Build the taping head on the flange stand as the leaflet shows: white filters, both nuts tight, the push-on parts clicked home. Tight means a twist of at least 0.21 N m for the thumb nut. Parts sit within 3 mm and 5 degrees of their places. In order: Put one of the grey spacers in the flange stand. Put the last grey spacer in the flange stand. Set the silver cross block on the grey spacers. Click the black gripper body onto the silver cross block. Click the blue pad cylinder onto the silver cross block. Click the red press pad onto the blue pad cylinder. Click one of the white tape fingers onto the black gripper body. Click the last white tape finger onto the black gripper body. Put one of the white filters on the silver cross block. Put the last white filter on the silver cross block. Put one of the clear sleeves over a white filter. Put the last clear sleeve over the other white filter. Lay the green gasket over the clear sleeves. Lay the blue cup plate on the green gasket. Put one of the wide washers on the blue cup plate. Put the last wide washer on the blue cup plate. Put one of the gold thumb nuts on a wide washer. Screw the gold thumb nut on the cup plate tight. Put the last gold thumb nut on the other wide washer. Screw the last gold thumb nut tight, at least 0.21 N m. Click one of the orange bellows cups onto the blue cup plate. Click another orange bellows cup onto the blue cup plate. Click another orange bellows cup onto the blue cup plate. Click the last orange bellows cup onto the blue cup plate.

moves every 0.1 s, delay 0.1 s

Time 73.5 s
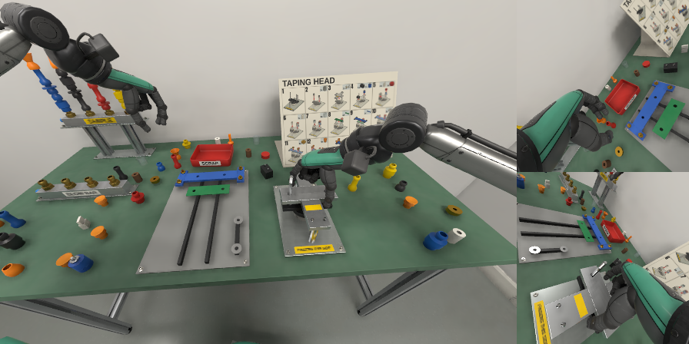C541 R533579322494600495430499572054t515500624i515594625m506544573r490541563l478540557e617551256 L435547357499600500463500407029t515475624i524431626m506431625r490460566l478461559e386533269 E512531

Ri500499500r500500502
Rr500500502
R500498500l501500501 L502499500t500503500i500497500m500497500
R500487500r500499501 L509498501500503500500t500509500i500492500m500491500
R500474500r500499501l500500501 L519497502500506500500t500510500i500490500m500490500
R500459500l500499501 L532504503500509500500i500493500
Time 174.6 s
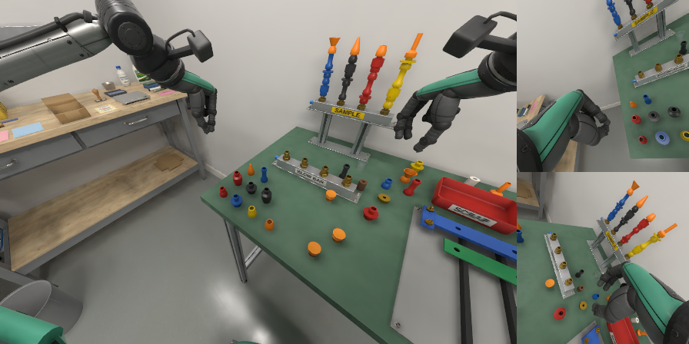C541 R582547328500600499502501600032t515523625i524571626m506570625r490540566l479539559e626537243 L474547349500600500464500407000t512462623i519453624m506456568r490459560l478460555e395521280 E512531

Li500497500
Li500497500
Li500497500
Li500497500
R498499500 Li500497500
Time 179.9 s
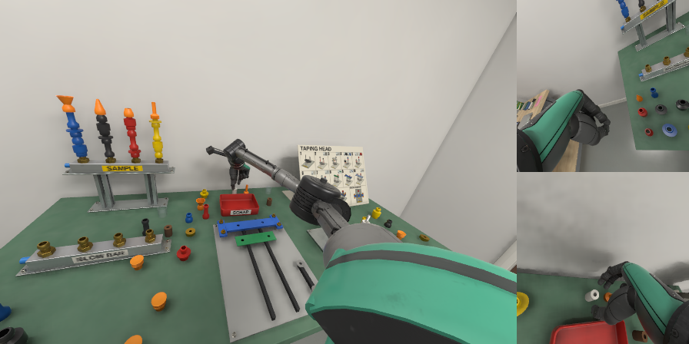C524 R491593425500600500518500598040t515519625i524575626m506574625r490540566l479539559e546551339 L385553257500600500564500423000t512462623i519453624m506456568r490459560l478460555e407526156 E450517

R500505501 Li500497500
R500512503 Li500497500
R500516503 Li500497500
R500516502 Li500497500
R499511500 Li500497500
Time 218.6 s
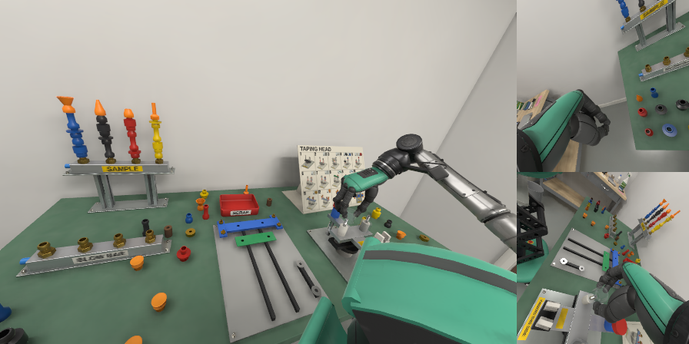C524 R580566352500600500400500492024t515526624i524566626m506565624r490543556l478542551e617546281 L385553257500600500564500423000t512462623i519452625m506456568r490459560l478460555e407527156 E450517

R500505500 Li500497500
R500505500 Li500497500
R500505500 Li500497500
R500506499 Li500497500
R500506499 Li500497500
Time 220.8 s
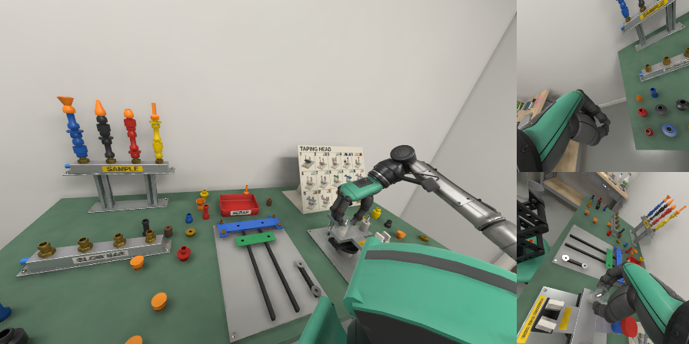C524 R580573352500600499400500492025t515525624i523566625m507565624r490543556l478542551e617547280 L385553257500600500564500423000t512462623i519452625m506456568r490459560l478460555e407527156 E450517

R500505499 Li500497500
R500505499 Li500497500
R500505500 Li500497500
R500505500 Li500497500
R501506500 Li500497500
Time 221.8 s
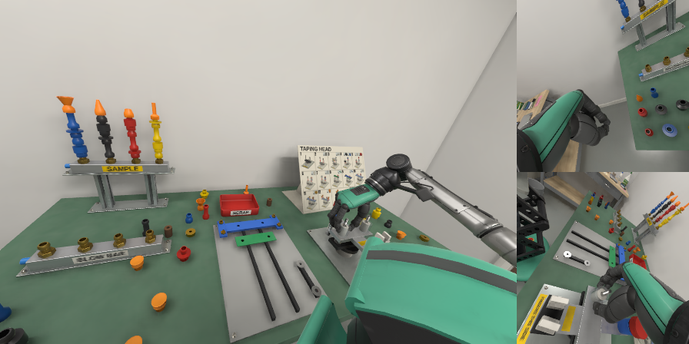C524 R580579352500600499400500492025t515526624i523567625m507565624r490543556l478542551e618548279 L385553257500600500564500423000t512462623i519452625m506456568r490459560l478460555e407527156 E450517

R500500500t501510498i499493498m499497499 Li500497500
R500499500t502511498 Li500497500
Rm500496499 Li500497500
Li500497500
Li500497500
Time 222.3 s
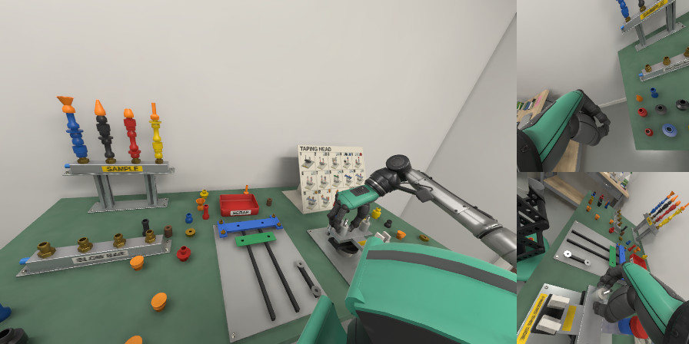C524 R580579352500600499400500492025t515526624i523567625m507565625r490543556l478542551e618548279 L385553257500600500564500423000t512462623i519452625m506456568r490459560l478460555e407527156 E450517

Li500497500
Rt501510498 Li500497500
Rt501505499i500497499m500498499 Li500497500
R500499500t500499500i500501500m500501500 Li500497500
Li500497500
R500500500t500498500i500502500m500502500 Li500497500
Rt500498500i500502500m500502500 Li500497500
Rt500497500i500503500m500504500 Li500497500
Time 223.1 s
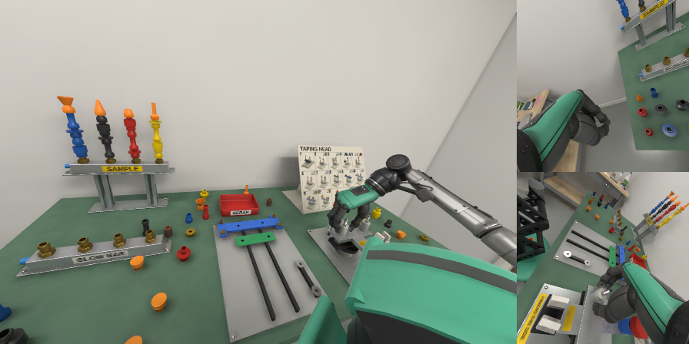C524 R580579352500600499400500492029t515524624i523569625m507568625r490543556l478542551e618548279 L385553257500600500564500423000t512462623i519452625m506456568r490459560l478460555e407527156 E450517

Rt500495500i500506500m500507500r500499502l500499501 Li500497500
Rm500507500r500498506l501498505 Li500497500
Rr500498504l500499504 Li500497500
Rt500498500r500498507l500499503 Li500497500
Rl500500502 Li500497500
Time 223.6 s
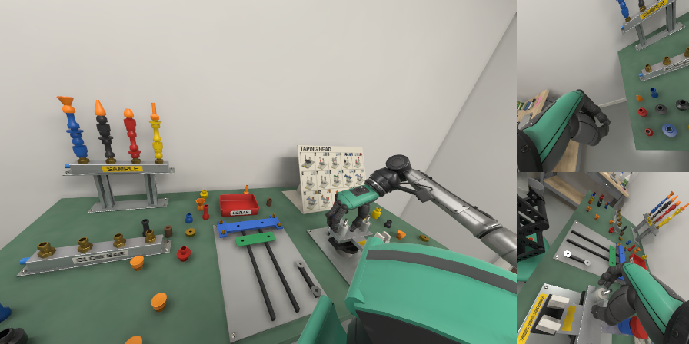C524 R580579352500600499400500492041t515519624i523575625m507575625r490541560l478540555e618548279 L385553257500600500564500423000t512462623i519452625m506456568r490459560l478460555e407527156 E450517

R500492500r500499505 Li500497500
R500481500l500500502 Li500497500
R498467500500501499500 Li500497500
R496456499500504499500l500500502 Li500497500
R485454496500508500500 Li500497500
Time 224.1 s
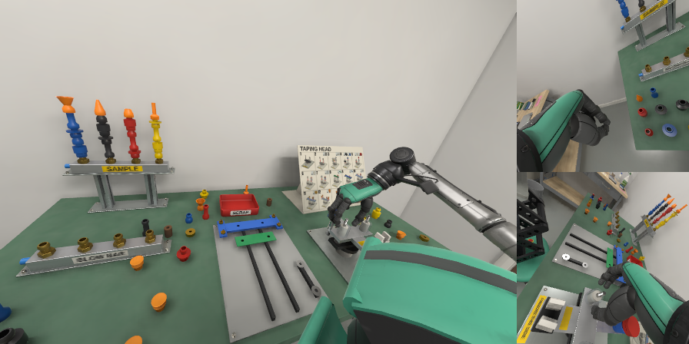C524 R580569352500600500400500494042t515518624i523575625m507575625r490540566l478540557e617545281 L385553257500600500564500423000t512462623i519452625m506456568r490459560l478460555e407527156 E450517

R470459493500512500500l501499502 Li500497500
R457469490500513500500 Li500497500
R451479488500514500500 Li500497500
R448486487501514500500 Li500497500
R447491487501514501500 Li500497500
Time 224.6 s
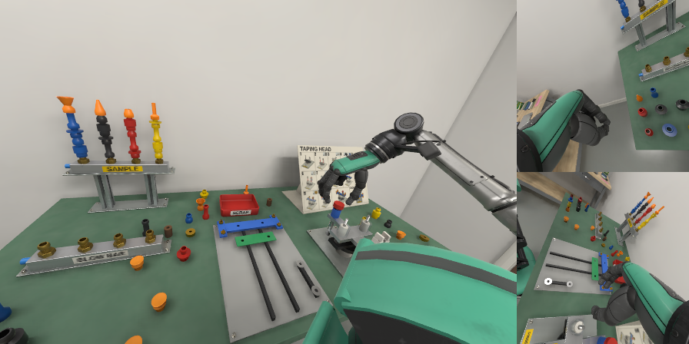C524 R561552348501600500401501516042t515518624i523575625m507575625r490540566l479539559e617540281 L385553257500600500564500423000t512462623i519452625m506456568r490459560l478460555e407527156 E450517

R446495487500514501500 Li500497500
R445497487500514501500e497492512 Li500497500
R446500487501514501500e496491514 Li500497500
R448503488501514501500e494489518 Li500497500
R457506489500512501500 Li500497500
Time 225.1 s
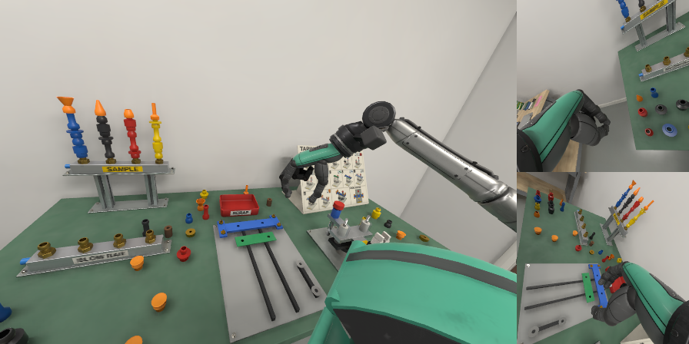C524 R530550340501600500409501542042t515518624i523575625m507575625r490540566l479539559e615535287 L385553257500600500564500423000t512462623i519452625m506456568r490459560l478460555e407527156 E450517

R470509492500508501500 Li500497500
R484508496501505500500 Li500497500
R494504499 Li500497500
Li500497500
Li500497500
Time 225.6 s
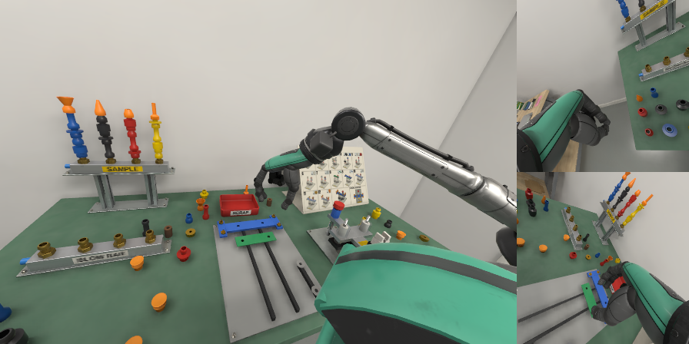C524 R522553338501600500413500550042t515518624i523575625m507575625r490540566l479539559e614533291 L385553257500600500564500423000t512462623i519452625m506456568r490459560l478460555e407527156 E450517

Lt501498499
Lt501500500i500493501m500500501
Lt501510503i500479505m500502513r500500501
Lt499532504i501459504m499490537r500500502l500500501
Lt501544501i504451500m499461553l500500502
Lt502538497i506458495m500438542r500500502l501501503
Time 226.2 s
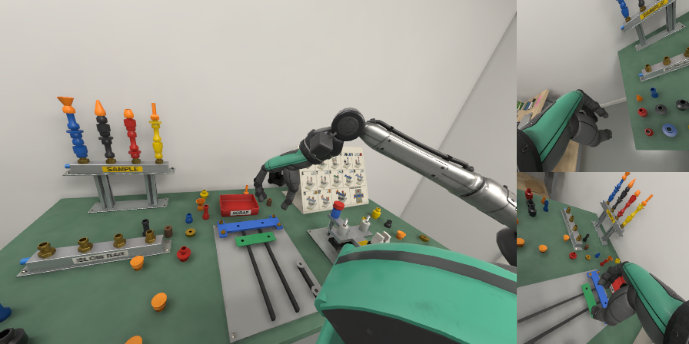C524 R522553338501600500413500550042t515518624i523575625m507575625r490540566l479539559e614533291 L385553257500600500564500423059t512497627i521409628m505437616r490459562l478460557e407527156 E450517

Lt503525495i504477495m501448520r500500502l501501503
Li502490497
Lm501490499r500500502
Lt500501500l500500501
Li500501500r500500502
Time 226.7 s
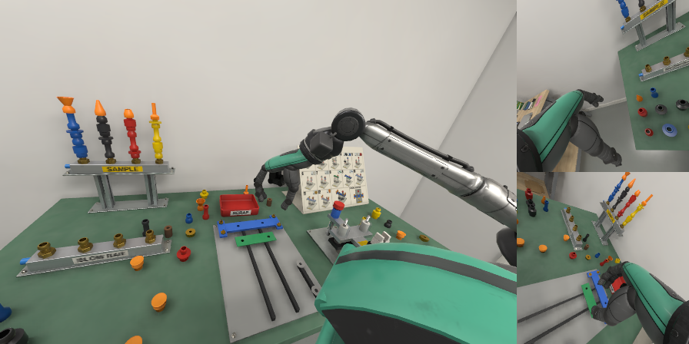C524 R522553338501600500413500550042t515518624i523575625m507575625r490540566l479539559e614533291 L385553257500600500564500423096t515514622i525393624m506394625r490459565l479461559e407527156 E450517

Lr500501501 B499498499
B497494495
Lt501499500i499500500 B495489489
B492483483
B489477478
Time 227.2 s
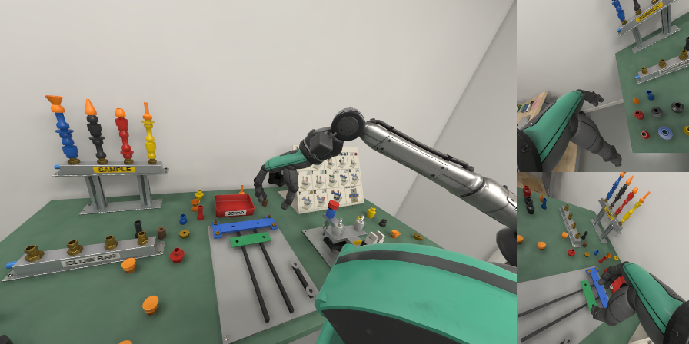C523 R522553338501600501413501550042t515518624i523575625m507575625r490540566l479539559e613533292 L385553257500600500564500423096t515513623i524394624m506394625r490460566l479461560e407527154 E450517

B486472473
B483467469
B481463465
B479460461
B478457458
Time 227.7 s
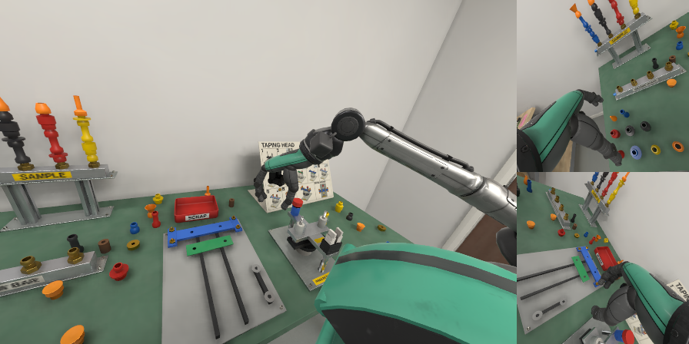C524 R522553338501600500413501550042t515518624i523575625m507575625r490540566l479539559e611533291 L385553257500600500564500423096t515512623i524394624m506394625r490460566l479461560e406527153 E450517

B476455456
B475453455
B475453454
B476453454
B476454455
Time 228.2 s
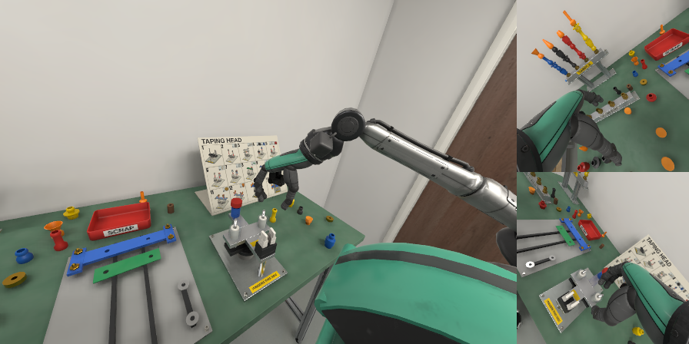C524 R522553338501600500413500550042t515518624i523575625m507575625r490540566l479539559e614533291 L385553257500600500564500423096t515512623i524394624m506394625r490460566l479461560e407527156 E450517

B476454457
B477457459
B479460461
B482464465
R498499498500500500500 B484467469
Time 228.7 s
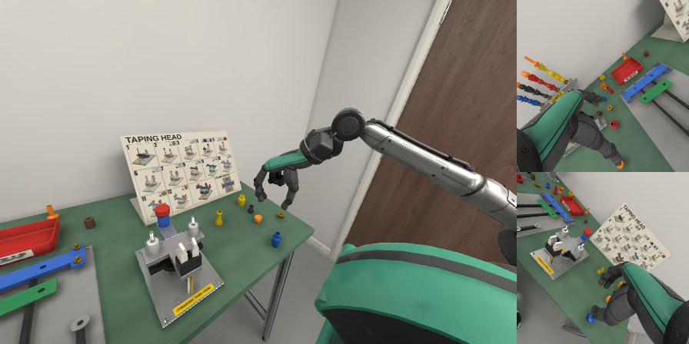C524 R522553338500600500413500550042t515518624i523575625m507575625r490540566l479539559e613533291 L385553257500600500564500423096t515512623i524394624m506394625r490460566l479461560e406527156 E450517

B486472473
B489477478
B492483484
R498499499 B494489489
B497495495
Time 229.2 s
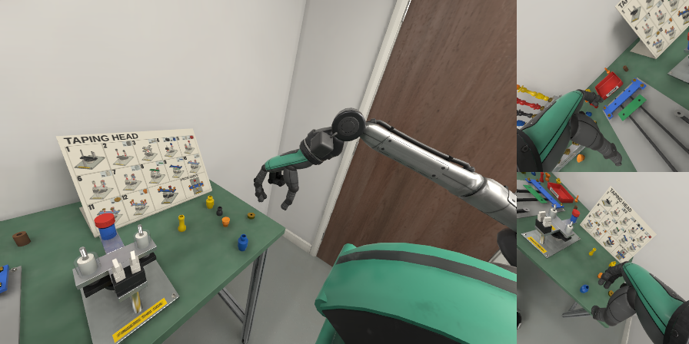C524 R522554338500600500413500550042t515518624i523575625m507575625r490540566l479539559e613533291 L385553257499600500564500423096t515512623i524394624m506394625r490460566l479461560e406527155 E450517

hold
hold
hold
hold
hold
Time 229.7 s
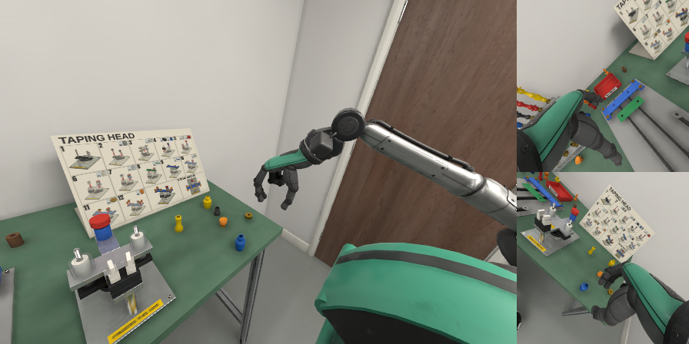C524 R522553338500600500413500550042t515518624i523575625m507575625r490540566l479539559e614533291 L385553257500600500564500423096t515512623i524394624m506394625r490460566l479461560e407527156 E450517

hold
hold
hold
hold
hold
E509502
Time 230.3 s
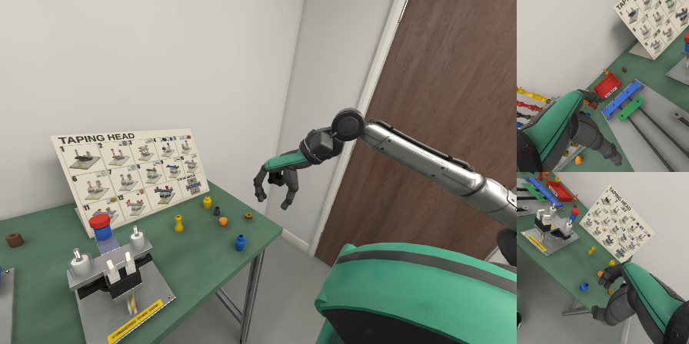C524 R522553338500600500413500550042t515518624i523575625m507575625r490540566l479539559e614533291 L385553257500600500564500423096t515512623i524394624m506394625r490460566l479461560e407527156 E450517

E532508
E565516
E599524
E626531
E640534
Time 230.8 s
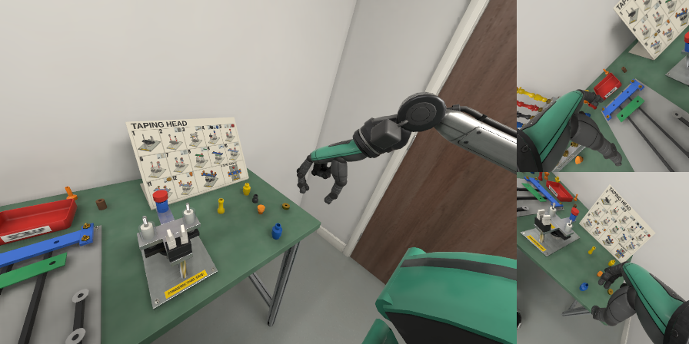C532 R566550322500600500441500581042t515518624i523575625m507575625r490540566l479539559e630530242 L408550305500600500527500404096t515512623i524394624m506394625r490460566l479461560e386524203 E474523

E639534
E624530
E595523
E558514
hold
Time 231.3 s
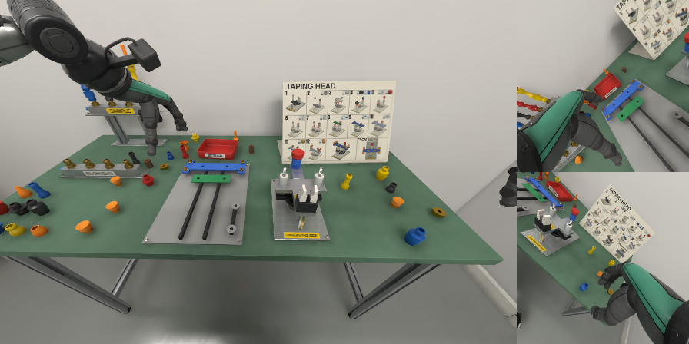C541 R605548281500600500490500599042t515518624i523575625m507575625r490540566l479539559e621527178 L460548345500600500475500403096t515512623i524394624m506394625r490460566l479461560e390521267 E505530

hold
hold
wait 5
L501501501t500496502i500502501m500501500
L504506505500499500500t500490502i500510501m500506500
L507512509500498500500t500485501i500516501m500512500
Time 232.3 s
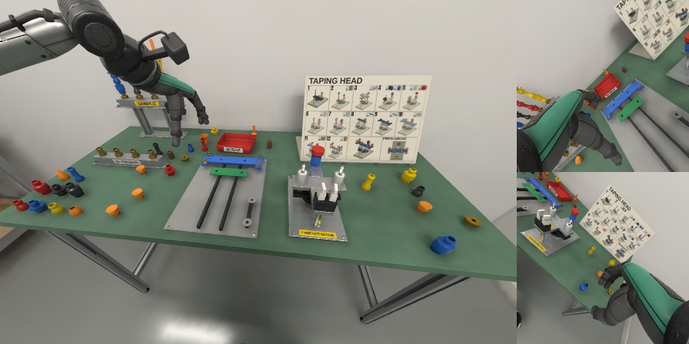C541 R607548277500600500493500600042t515518624i523575625m507575625r490540566l479539559e619527174 L464548347500600500472500404096t515510623i524395624m506394625r490460566l479461560e392521272 E507531

L509519512500497500500m500512500
L509524513500497500500i500510500m500512500
L510527512500497500500i500511500m500512500
L509528511501497500500t499499498i500512500m500512500
L509528511501497500500t499493500i500505500m500512500
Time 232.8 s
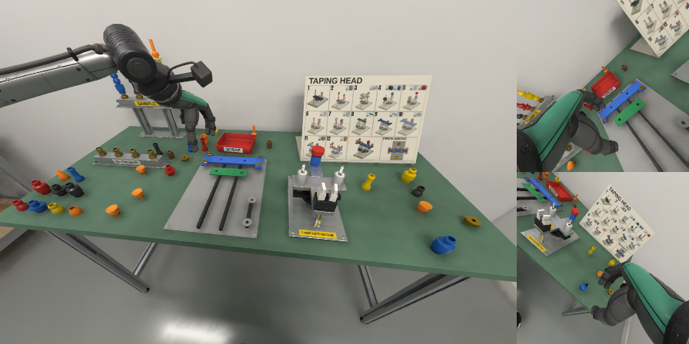C541 R607548277500600500493500600042t515518624i523575625m507575625r490540566l479539559e619527174 L469559353500600500477500403066t516496624i523417625m506413625r490460566l479461560e396523278 E507531

L509528512500497500500t500488500i500504500m500505500e508504510
L509528512500496500500t500498500i500501500m499500500e510503511
L509527511t500497500i500505500m500502500l500500499e509505510
L508528511501497499500i500501500m500502500l501500500e509507510
L508528510500497499500t500495500l500500501
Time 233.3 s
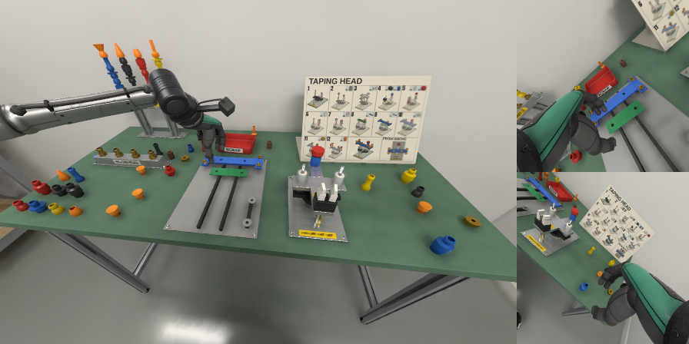C541 R607548277500600500493500600042t515518624i523575625m507575625r490540566l479539559e619527174 L474575359500600500482500402051t515489625i523423625m506421625r490460566l479461559e401526284 E507531

L508529510500496500500t500499500i500499500l500500501
L508527510501496500500t500495500i500502500m500503500r500500499l500500499
L507525508501497500500t500498500i501500500m500501500r499500500l500500499
L505521506500498500500t500496500i500501500m500502500
L503512503t500499500i500499500m500499500r500500501
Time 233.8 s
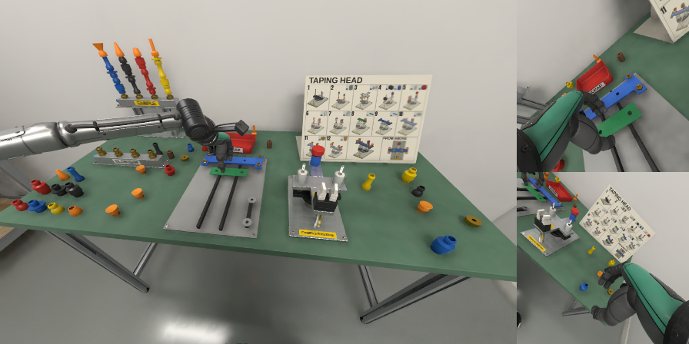C541 R607547277500600500493500600042t515518624i523575625m507575625r490540566l479539559e619527174 L478589365500600500489500401045t515484625i524424625m506424625r490460565l479461559e407530289 E507531

Lt500501500
L500499500t500501500i500499500
Lm500499500
L500501500
L500506500
L499511500500501500500
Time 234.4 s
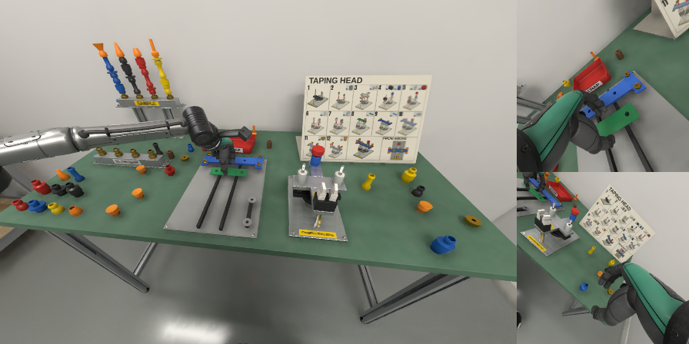C541 R607548277500600500493500600042t515518624i523575625m507575625r490540566l479539559e619527174 L478592365500600500489500401046t515484625i524423625m506423625r490460566l479461559e407531289 E507531

L499508500
hold
hold
L500500500
Lt500497500i500503500m500503500
L501501500t500495500i500505500m500505500
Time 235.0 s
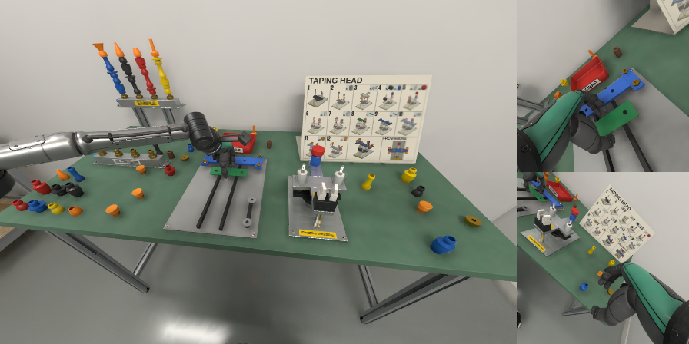C541 R607548277500600500493500600042t515518624i523575625m507575625r490540566l479539559e619527174 L478594365500600500488500401045t515483625i524423625m506423625r490460566l479461559e407532289 E507531

L501501500500501500500t500495500i500505500m500505500
Lt500495500i500505500m500505500
Lt500495500i500505500m500505500
Li500505500m500505500
Lt500495500i500505500m500505500
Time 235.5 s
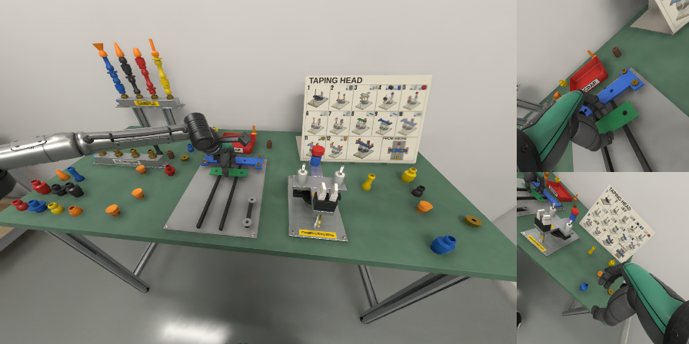C541 R607548277500600500493500600042t515518624i523575625m507575625r490540566l479539559e619527174 L478594365500600500487500401030t515476625i524431626m506431626r490460566l479461559e407533289 E507531

Lt500498500i500501500m500501500
Lt500494498i500502499m500502499r500500499
Lt500493498i499503499r500500497l500500498
Lt500492498i499505499m500504499
Lt501494499m500504499r500500497l501500497
Lt501492499m500505499r500500497
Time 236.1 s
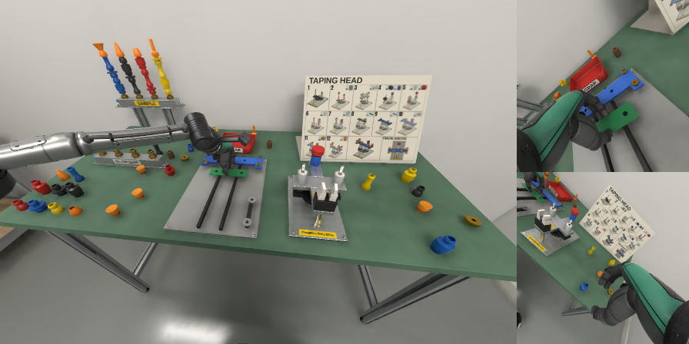C541 R607548277500600500493500600042t515518624i523575625m507575625r490540566l479539559e619527174 L478594365500600500487500401023t515472624i523435625m506433625r490460563l479461557e407532289 E507531

Lt501491498i500503499r500500497l501499498
Lt501490497i500504499m500505498r500500497l500499498
L500499500r500500497l500500498
L501489499l500500498e501493500
L504476498t501490498r500499498l500499498e500488499
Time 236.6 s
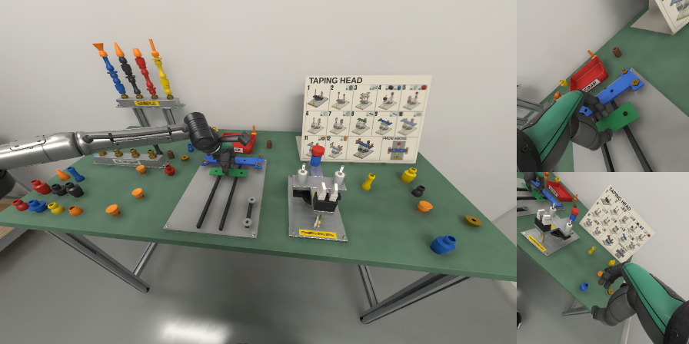C541 R607548277500600500493500600042t515518624i523575625m507575625r490540566l479539559e619527174 L478591365500600500487500401023t515472624i524436625m507433625r491460559l479460553e407532289 E507531

L513463494e504484501
L522458489e509483504
L531456485r499499499l500499499
L537462481500499500500
L541466479
